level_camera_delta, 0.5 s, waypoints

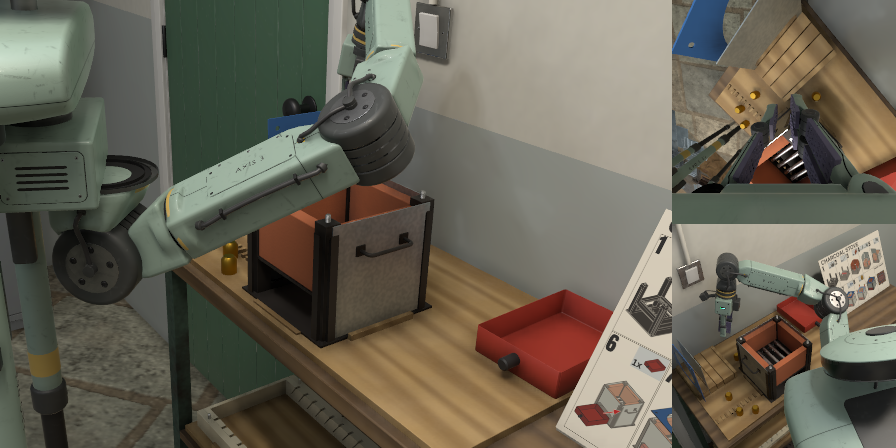R 40 356 1265, -16 97 18, 97 18 -13, 16. Base. Camera 600, 1 39 92, 100 -4 0

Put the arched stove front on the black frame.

R457502578479557498500 B500500500
